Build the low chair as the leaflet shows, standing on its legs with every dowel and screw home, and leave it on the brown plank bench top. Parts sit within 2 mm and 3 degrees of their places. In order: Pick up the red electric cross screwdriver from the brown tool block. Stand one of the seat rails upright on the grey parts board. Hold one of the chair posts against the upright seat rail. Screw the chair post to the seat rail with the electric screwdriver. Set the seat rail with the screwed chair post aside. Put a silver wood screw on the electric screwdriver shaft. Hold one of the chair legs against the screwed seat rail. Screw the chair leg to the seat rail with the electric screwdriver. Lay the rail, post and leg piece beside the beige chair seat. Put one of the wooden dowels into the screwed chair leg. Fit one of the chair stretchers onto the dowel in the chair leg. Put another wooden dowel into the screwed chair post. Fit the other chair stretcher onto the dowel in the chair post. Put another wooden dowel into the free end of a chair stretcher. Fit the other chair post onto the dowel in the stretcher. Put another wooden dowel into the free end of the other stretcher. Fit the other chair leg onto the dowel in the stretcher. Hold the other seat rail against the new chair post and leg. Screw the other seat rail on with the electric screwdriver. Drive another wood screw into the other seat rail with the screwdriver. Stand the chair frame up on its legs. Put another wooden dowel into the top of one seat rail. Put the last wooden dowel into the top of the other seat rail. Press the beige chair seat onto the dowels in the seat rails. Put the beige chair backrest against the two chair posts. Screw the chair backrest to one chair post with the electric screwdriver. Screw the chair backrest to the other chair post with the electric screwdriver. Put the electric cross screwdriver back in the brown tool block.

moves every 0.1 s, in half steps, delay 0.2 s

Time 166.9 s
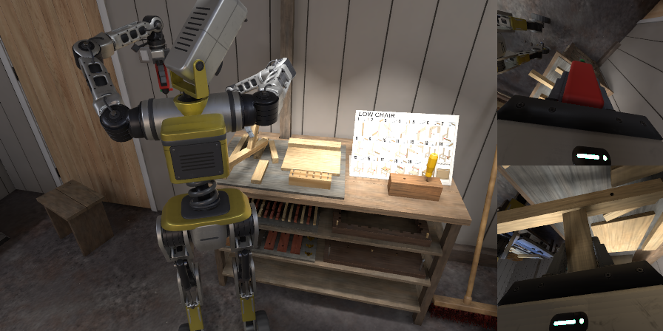C532 R502667582531588463537524590045e538589558 L407600583502600500483501598042e363559526

R548496495498502553500
R551504495504502552500
R553514495508504550500
R557520497511506550500
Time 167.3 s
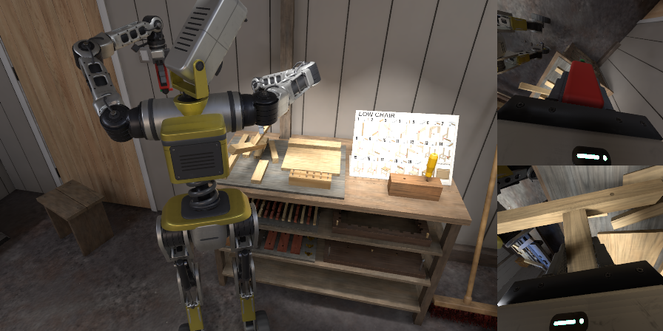C532 R512665581494592460524540588045e558593545 L407600583502600500483501598042e363559526

R560526500515508548500
R561532501520510545500
R560538500522512539500
R560540500525512533500
